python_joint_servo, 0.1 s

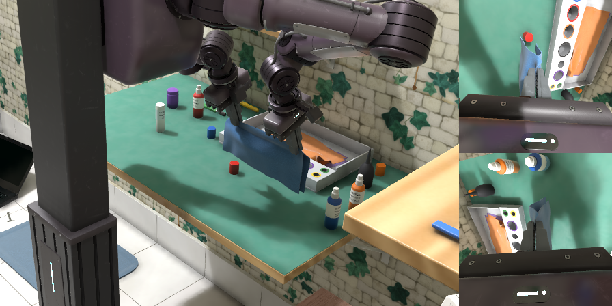R joints 83 65 -117 138 -57 -46 62, 341 -210 180, 38 0 -93, -93 1 -38, 2. L joints 15 21 -69 120 9 -98 -29, 343 -21 179, 37 0 -93, 93 -1 37, 2. Torso joints 889. Base. Camera -694 -990 852, 64 61 -48, 71 -71 5
right.servo_j([1.449, 1.142, -2.038, 2.401, -0.992, -0.805, 1.074])
right.gripper.move(0.002)
left.servo_j([0.267, 0.365, -1.201, 2.095, 0.155, -1.710, -0.507])
left.gripper.move(0.002)
torso.move(0.889)
base.move(0.000, 0.000, 0.000)

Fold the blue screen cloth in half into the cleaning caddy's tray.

right.servo_j([1.447, 1.119, -2.031, 2.393, -1.005, -0.810, 1.095])
right.gripper.move(0.000)
left.servo_j([0.275, 0.375, -1.204, 2.094, 0.153, -1.702, -0.502])
left.gripper.move(0.000)
